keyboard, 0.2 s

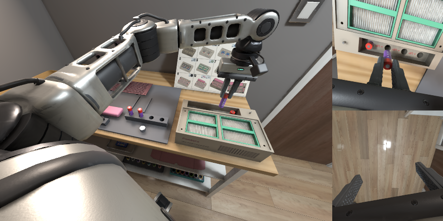R 598 131 -89, 0 100 0, -4 0 100, 110. L 225 250 348, 0 100 0, -97 0 25, 17. Base. Head 37 44. Camera 1221, 0 69 72, 100 0 0

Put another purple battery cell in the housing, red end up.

L> f20 x9
